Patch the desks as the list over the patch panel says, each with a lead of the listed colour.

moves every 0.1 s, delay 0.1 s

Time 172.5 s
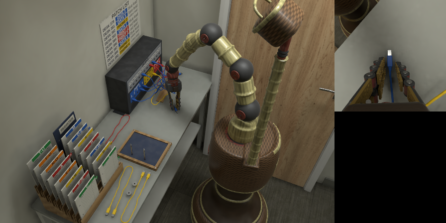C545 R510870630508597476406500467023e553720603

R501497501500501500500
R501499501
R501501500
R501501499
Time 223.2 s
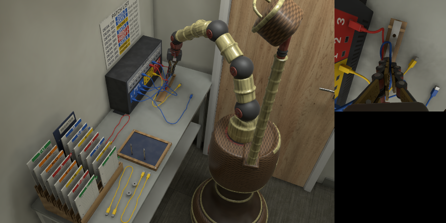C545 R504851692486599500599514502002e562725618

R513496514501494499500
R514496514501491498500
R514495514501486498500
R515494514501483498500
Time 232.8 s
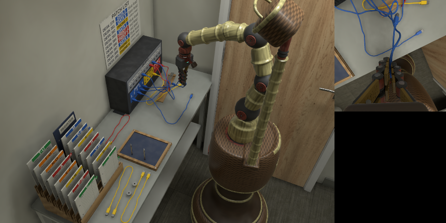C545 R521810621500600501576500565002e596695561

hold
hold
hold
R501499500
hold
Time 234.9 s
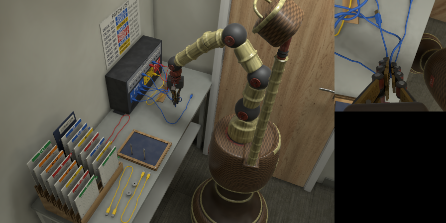C545 R511845615505600500599495486002e575703574

R493518502499502494500
R492517503499501493500
R492515505499500492500
R491515505499500492500
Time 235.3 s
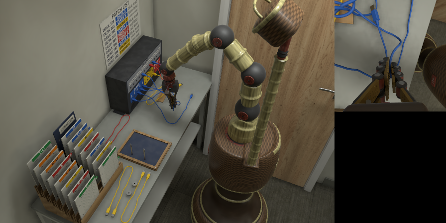C545 R508852616514599498597486483002e562709580

R491514504498500493500
R492513504499500493500
R494509504499500495500
R496506502500500497500
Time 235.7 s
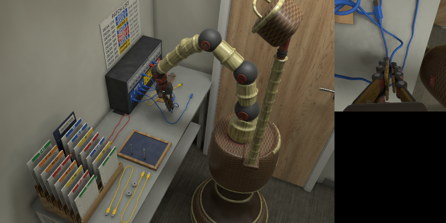C545 R503860619528596496595472484002e550717586

hold
hold
hold
hold
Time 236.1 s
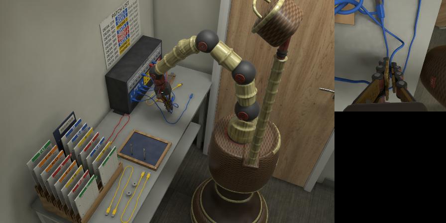C545 R503861619529596496594471484002e547719587

R501499500499500500522
hold
R501499500500500500500
hold
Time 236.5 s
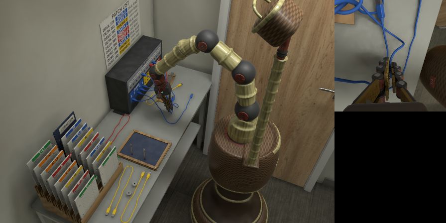C545 R503861619529595495594470484002e547719587

hold
R500498499
hold
hold
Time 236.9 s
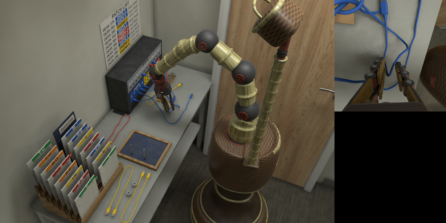C545 R502861619529596495594470484025e547719587

R501498500
R501494500
R501488500
R502479500
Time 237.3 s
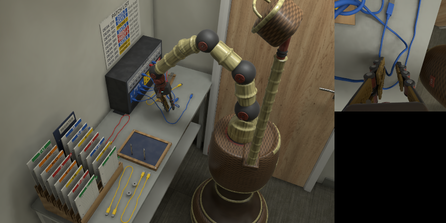C545 R502860619529596495594470484024e547719587

R502474503501499501500
R503474512504498504500
R505477521506498506500
R507481530508496509500
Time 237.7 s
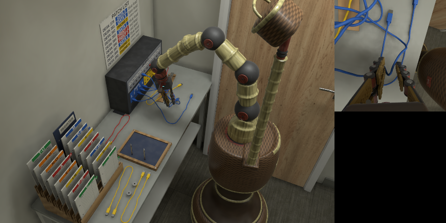C545 R503850623525597499596475484024e553714584

R507485536510495511500
R508487537510494511500
R507488535510494510500
R505491526508496508500
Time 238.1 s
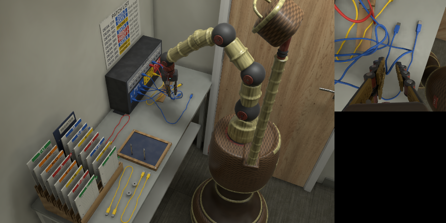C545 R506844639509599514599492490024e564708583

R504494516505497505500
R502496507503498502500
R501497502
hold
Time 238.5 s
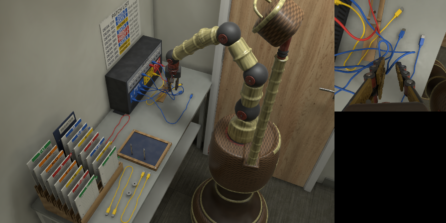C545 R507842645502598520600499493024e570707582

hold
R501494498
R501488498
R501481499500501501500
